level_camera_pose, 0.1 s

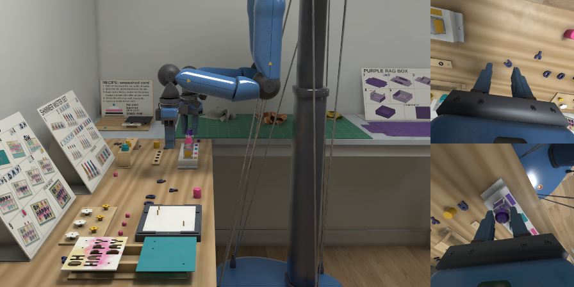R -99 450 2068, 0 100 0, 90 0 -43, 34. L -146 410 1700, 0 100 0, 0 0 -100, 40. Base. Camera 536, 0 23 97, 100 -1 0
R475612767500600500590500457034 L464603675500600500500500400040 B500500500

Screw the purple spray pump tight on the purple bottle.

R475613767500600500600500506034
